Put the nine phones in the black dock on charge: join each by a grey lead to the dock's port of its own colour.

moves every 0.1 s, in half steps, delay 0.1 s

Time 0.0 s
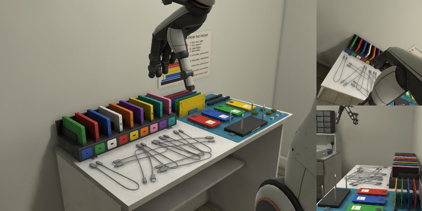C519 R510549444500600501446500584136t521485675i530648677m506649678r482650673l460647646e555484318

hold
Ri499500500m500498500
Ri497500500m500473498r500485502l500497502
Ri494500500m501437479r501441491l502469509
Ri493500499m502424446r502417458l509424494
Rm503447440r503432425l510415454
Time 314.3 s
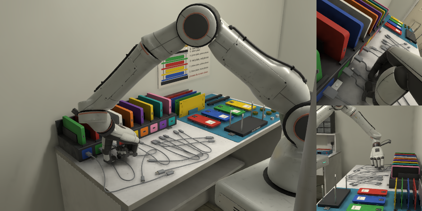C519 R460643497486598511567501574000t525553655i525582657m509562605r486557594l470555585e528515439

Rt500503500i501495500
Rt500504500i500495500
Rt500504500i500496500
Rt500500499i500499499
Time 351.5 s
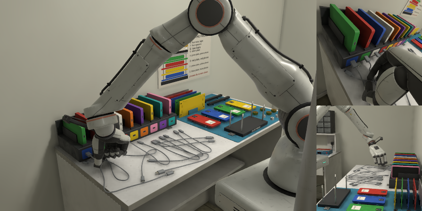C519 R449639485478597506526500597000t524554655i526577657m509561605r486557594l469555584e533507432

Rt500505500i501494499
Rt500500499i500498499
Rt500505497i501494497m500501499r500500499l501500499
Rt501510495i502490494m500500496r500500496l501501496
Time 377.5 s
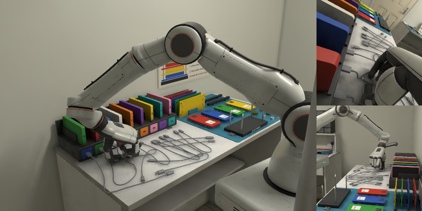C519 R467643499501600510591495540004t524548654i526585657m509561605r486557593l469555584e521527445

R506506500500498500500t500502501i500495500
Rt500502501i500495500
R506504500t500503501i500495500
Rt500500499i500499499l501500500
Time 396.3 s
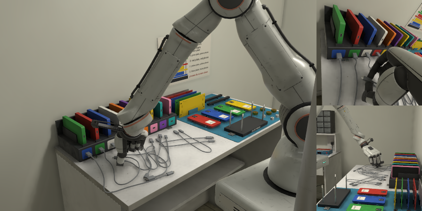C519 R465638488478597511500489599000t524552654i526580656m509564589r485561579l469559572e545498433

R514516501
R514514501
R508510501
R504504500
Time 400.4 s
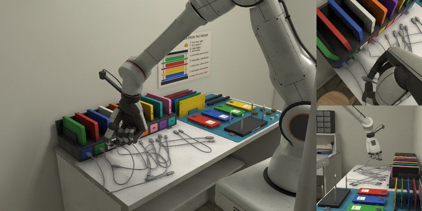C519 R457620482448577463533558574000t524552655i526580657m509564589r485561580l469559573e558492438

R489486493473516516500
R489488493473516516500
R489490493473516516500
R489490493473518516500
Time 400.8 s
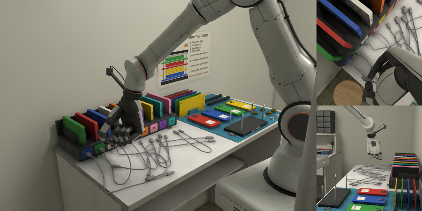C519 R453616480435562456534575557000t524552655i526580657m509564589r485561580l469559573e559493441

R490492495475518516500
R492494495475518516500
R492496495475518516500
R492496495474518518500
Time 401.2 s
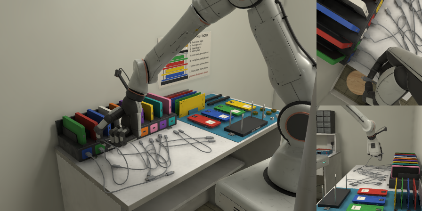C519 R449614479422545456530588536000t524552655i526580657m509564589r485561580l469559573e559493444

R494498498474518518500
R498500498475518516500
R500500500481516515500
R502500502485512511500
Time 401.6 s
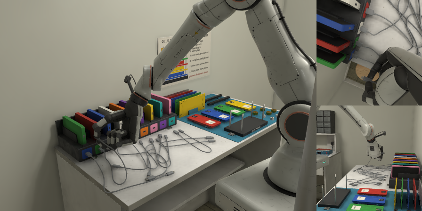C519 R446613479412527461523596516000t524552655i526580657m509564589r485561580l469559573e558495447

R502500500492506505500
R502500498498502502500
hold
hold
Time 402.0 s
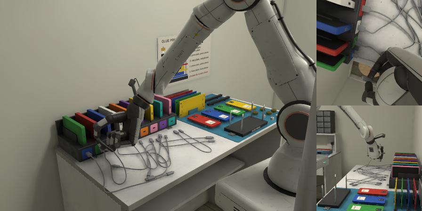C519 R446613479410522463520597511000t524552655i526580657m509564589r485561580l469559573e558495448

R489500515498498502500
R475504532496496504500
R466512543494492505500
R464518545492490505500
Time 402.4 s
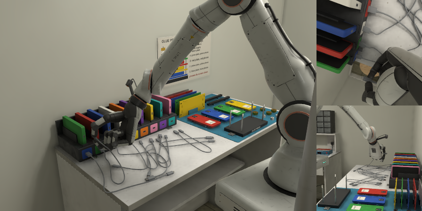C519 R442613483410520461518598509000t524552655i526580657m509564589r485561580l469559573e556498451

R467524539492492505500
R473524534494494505500
R484518521
R491512513
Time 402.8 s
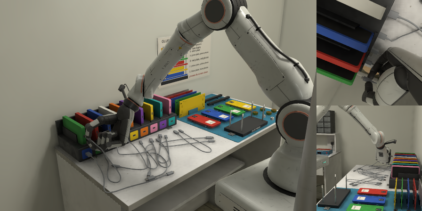C519 R435619491412515454514599504000t524552655i526580657m509564589r485561580l469559573e548508461

hold
hold
R502496500
hold
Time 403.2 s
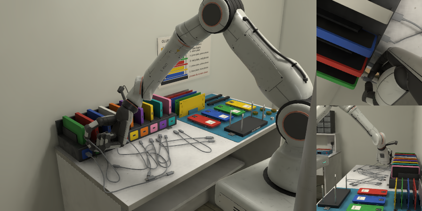C519 R434620492412514455514599505000t524552655i526580657m509564589r485561580l469559573e546510463

hold
R502496502500498498500
R502494504502498496500
R500496506
R500498504
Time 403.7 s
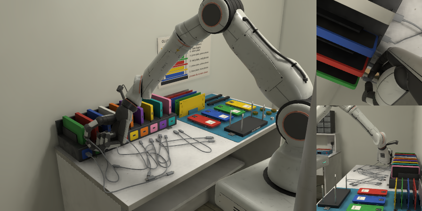C519 R434620493413516454515599505000t524552655i526580657m509564589r485561580l469559573e546510463

R500498504
R500498504
R498498504
R498498504500498500500
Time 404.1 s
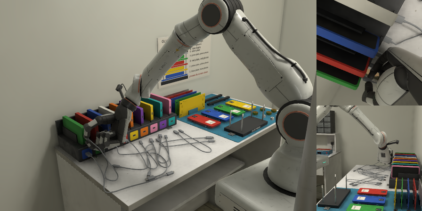C519 R433620494413517454516599506000t524552655i526580657m509564589r485561580l469559573e546511463

hold
hold
hold
hold
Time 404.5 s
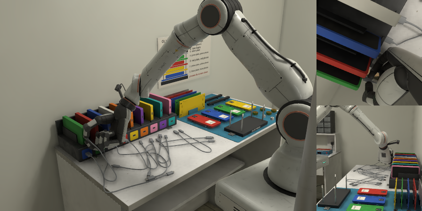C519 R433620494413517453516599506000t523552655i526580657m509564589r485561580l469559573e545511463

Rt501512494i502489494m500499501r500500501
Rt503519490i504482490l501499501
R500496502t503520489i504481488r501500500l501500500
R500496504r500500499
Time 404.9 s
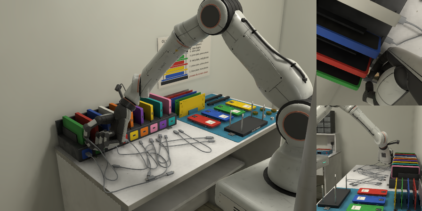C519 R433620494413517454516599506000t523553654i526580656m509563590r485561581l469559573e545511463

R500496506i504481489m500501499
R498496506t504519491r499501499
R498496506
R498496506
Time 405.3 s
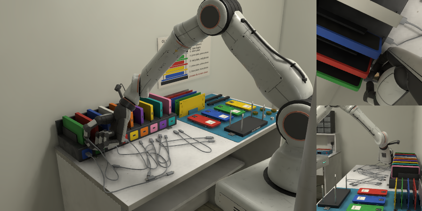C519 R432620495413517453516599506000t521554653i526580656m509564589r486561580l469559573e545512464

hold
hold
R498492506496500498500
R498490506491500493500
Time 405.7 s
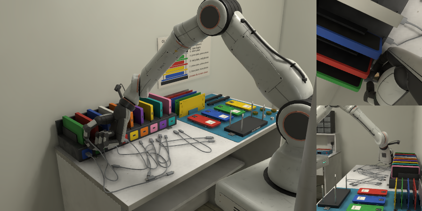C519 R432620495413517454517598505000t521554653i526580656m509564589r485561580l469559573e545512464

R498490506489500491500
R498490506489498491500
R498490506489498491500t508518491r500500499
R498490506491498493500
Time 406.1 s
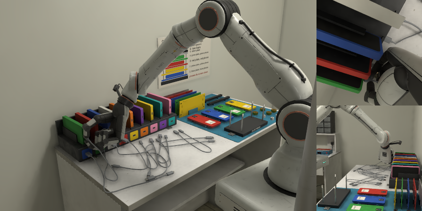C519 R432619495414519453523597498000t519555653i526580656m509564589r485561580l469559573e544513465

hold
R498494506
R498494506500500500500
hold
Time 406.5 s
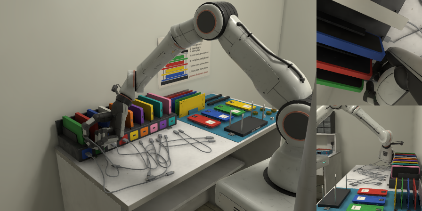C519 R432619495415520451526596493000t522554653i526580656m509564589r485561580l469559573e543515466

hold
hold
R502494502t505514494i503485492
R504494500t502505498i501494497
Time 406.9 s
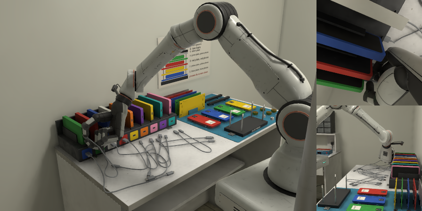C519 R432619495415520452527596493000t522554653i526580656m509564589r485561580l469559573e543515466

R502494500502498498500t499500500i500501500
R502494498504498496500t499499500
R502494498509500493500t500498499i500501499
R504494498511500489500t500497499i500501499
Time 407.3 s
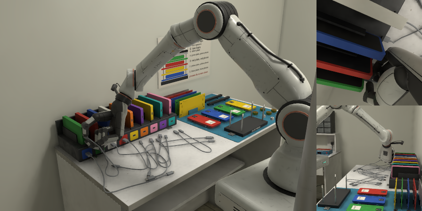C519 R432619495415522451528596495000t521553654i525583657m509564589r485561580l469559573e543514466

R506492496511500487500t501494500i500505499m500499502r500499502l500499502
R510492499511500487500t501489501i498511499m500499508r500500505l500500504
R520486502511500489500t501484501i498517499m500497511r500498505l500499505
R530480504509500493500t499483507i497517505m500498510r501495506l502496506
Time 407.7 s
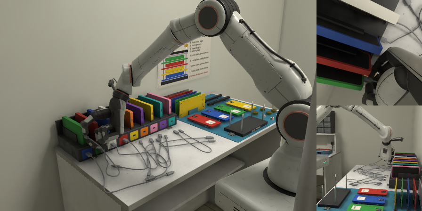C519 R433618495418533454536593502009t522546653i525589656m509563592r486560582l468559574e544512462

R536468503t497484515i497515516m500500507r500497506l502496505
R540462503500500498500t499488519i498511519m500501505r500498505l501499505
R536464501505500490500l500501504
R532474497512498481500r500500503l500500502
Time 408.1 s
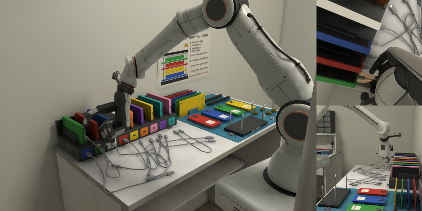C519 R440613496419538456540592506041t520525669i521611672m509562604r486556590l470555582e549506459

R537480491518500475500t500498502l501500502
R547486494520502472500t500499500r500501502
R557490495519504469500t501500500
R562498497517504467500t500499500
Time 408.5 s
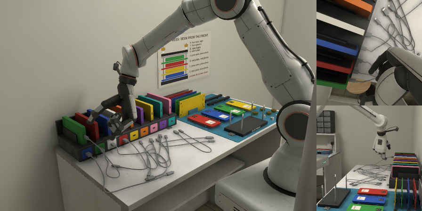C519 R449609496426556462554583515044t521522675i521612676m509562605r486557593l470556585e553500452

R567504495517506465500t500499500r500500501
R571510496517506465500
R575512496517508467500
R577516496515508465500
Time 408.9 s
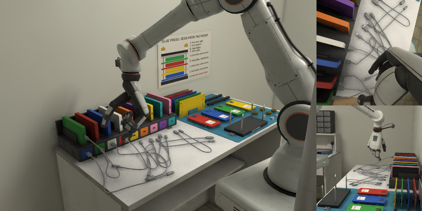C519 R464611496441576473573565522045t521521675i521612676m509562605r486557594l470556585e555496447

R574518498515508465500
R572522498515508465500
R572524498515510465500
R572526498513510465500
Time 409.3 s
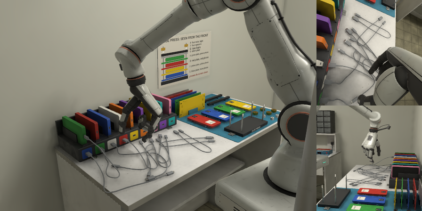C519 R480616496459590486587543523045t521521675i521612676m509562605r486557594l470556585e556495444

R570526498513510465500
R568528497513510465500
R562530497513508465500
R558532499513508463500
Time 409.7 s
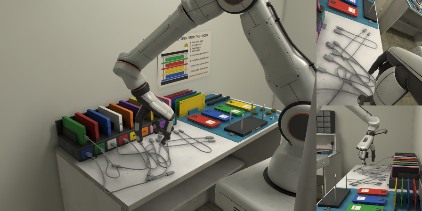C519 R496622497482598497596518519045t521521675i521612676m509562605r486557594l470556585e552497444

R550530500515508465500
R542530497515508467500
R528524496514506471500
R516518499512504479500
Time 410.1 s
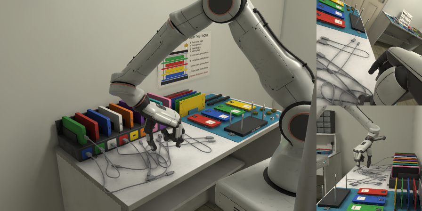C519 R509628497507599508599492514045t521521675i521612676m509562605r486557594l470556585e544503446

R508508499507502489500
R504502500502500496500
hold
hold
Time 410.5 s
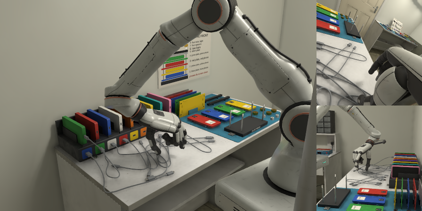C519 R511631498517598513598481511045t521521675i521612676m509562605r486557594l470556585e538507446

R504502498
R506516495
R509528491498502500500
R507528493
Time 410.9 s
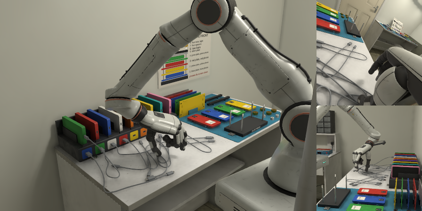C519 R512633497517598513598481511045t521521675i521612676m509562605r486557594l470556585e538508446

R502520498
R504514500t499499501
R508512501t497498501
R514506501t497497501
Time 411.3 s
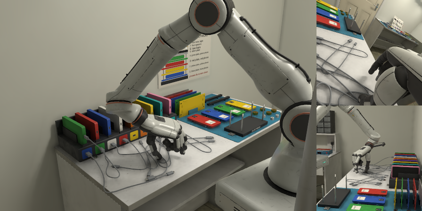C519 R511636496516598513598483511043t521523675i521612676m509562605r486557594l470556585e537509447

R520504500t497496500
R534502501500496494500
R548502502500494494500t498501500
R552502502500492496500t499504500
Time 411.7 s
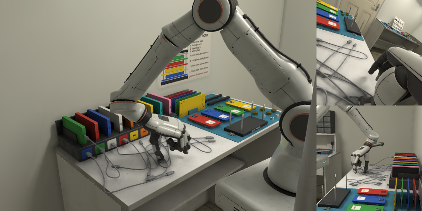C519 R516635497516598513598483513048t519518675i521612676m509562605r486557594l470556585e539507447

R552500504500492496500t500506499
R552500504500492496500t501507499
R550498504500492496500t503506498
R546498506500494498500t502500500
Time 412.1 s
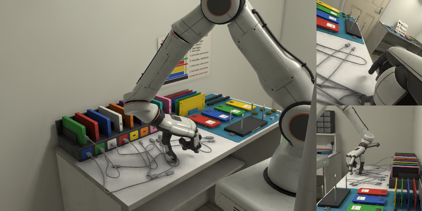C519 R526636498516598514597482518042t519524674i521612676m509562605r486557594l470556585e544503446

R544498508500496498500t501497501
R541500509500496498500t501495502
R541500509
R543500510500498500500t499499501
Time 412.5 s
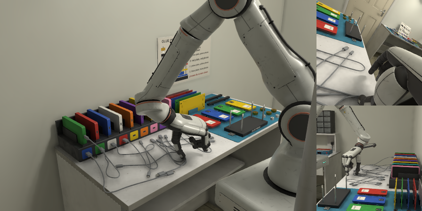C519 R535635500515598514596482522047t521519675i521612676m509562605r486557594l470556585e549499446

R545502512500496498500t499502500
R545502512
R543500510502496498500t498505499
R545500510502496498500t501506499
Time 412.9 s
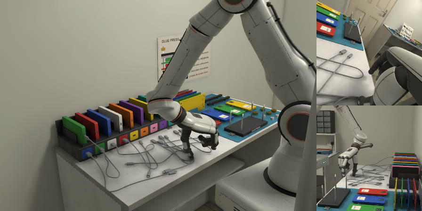C519 R543635502515598514595482524048t520518675i521612676m509562605r486557594l470556585e554496446

R543500512500496498500t501506499
R539500511500496498500t501505499
R537498509t500505499
R524498504502498498500t499504499
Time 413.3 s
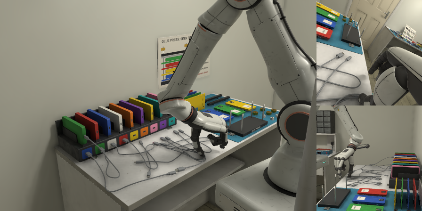C519 R552636505514598515594482528041t521525674i521612676m509562605r486557594l470556585e559494446

R510500501t498503499
Rt498502499
hold
Rt500498500
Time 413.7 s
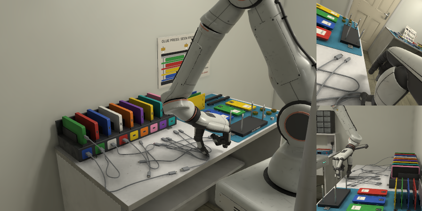C519 R554636505515598515594481528038t519528673i521612676m509562605r486557594l470556585e560494446

R502498500t502494502
Rt502493503
Rt502495502
Rt501497501
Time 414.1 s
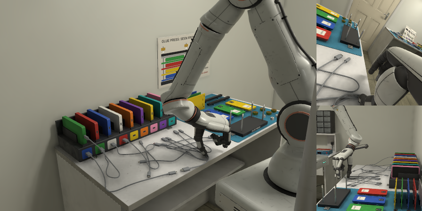C519 R554635505515598516594481528043t520523675i521612676m509562605r486557594l470556585e560494446

Rt501497500
Ri500499498
R502492500t501502495i501493488
R502478498t501508487i502488481
R502466498t501510480i502490484
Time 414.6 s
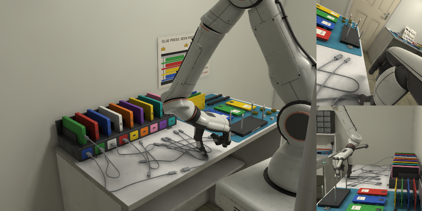C519 R554635505515598515594481528042t522522674i521609672m509562605r486557594l470556585e560493446

R500460500t501505486i502491492
R500468500494490500500t501506493i501491499
R500482502486476497500t501510498i500495500
R498490502480462496500i500496500
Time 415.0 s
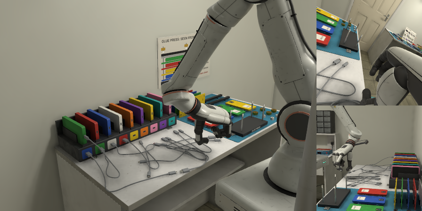C519 R554628505515598514593482531025t523533656i524595656m509562605r486557594l470556585e566490441

R494492502478454496500
R492492497478450496500t500500499i500496499r500500499l500500499
R486490499478448494500t500496500i500499500r500501500l500499500
R484492497480448494500t500501500
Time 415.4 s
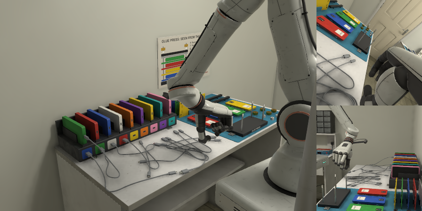C519 R553626505515599503577486562014t524542654i525591656m509562605r486557594l470556585e572487437

R480494496482448495500t501504499i501495498m500500499r500500499l500500499
R478496496482448495500t501502500i500501500m499500500r499500500l500501500
R474496496483446493500t500501501i500501501
R474498496485448493500t500500501r500500501l501500501
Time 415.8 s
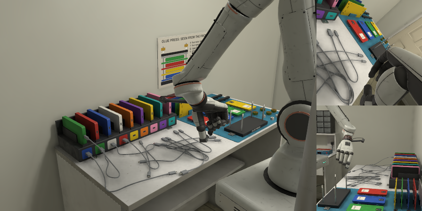C519 R548625504521598496546494589011t524543654i525588655m509562604r486557593l470556584e578485432

R472500496486448495500m500500501
R470504500488446495500
R466506503488444495500
R463506507490446497500i500500499
